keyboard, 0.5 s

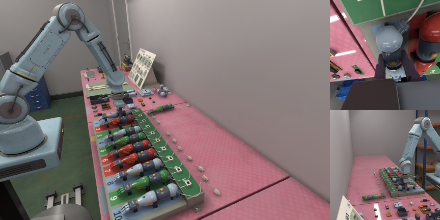R -266 466 941, -3 100 -1, 40 0 -92, 31. Base. Camera 492, -1 44 90, 100 3 0

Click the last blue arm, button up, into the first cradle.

> f14 x31
